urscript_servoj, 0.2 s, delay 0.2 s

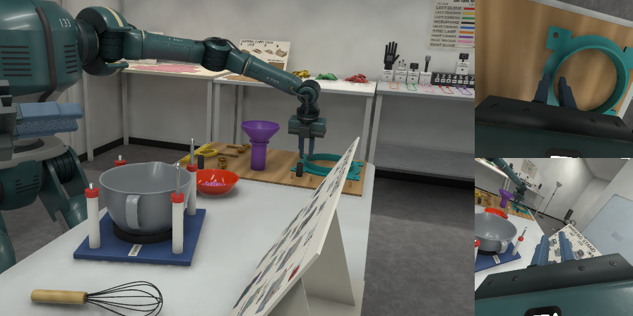R joints 69 57 -69 75 -12 61 -134, 568 -218 307, 24 97 -1, 69 -16 71, 20. L joints 82 63 -108 41 -88 70 -91, 438 682 45, -8 23 -97, 95 32 0, 18. Torso joints 344. Base. Camera 1096 -540 439, -58 76 -29, 79 62 4
servoj([1.2107, 1.0014, -1.2039, 1.3052, -0.2156, 1.0591, -2.3413]) # right
rq_move(209) # right
servoj([1.4268, 1.1037, -1.8888, 0.7136, -1.5282, 1.2208, -1.5894]) # left
rq_move(212) # left
set_torso([0.344])
set_base([0.000, 0.000, 0.0000])

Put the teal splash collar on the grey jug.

servoj([1.3783, 1.0771, -1.8831, 0.6600, -1.5061, 1.1870, -1.6025]) # left
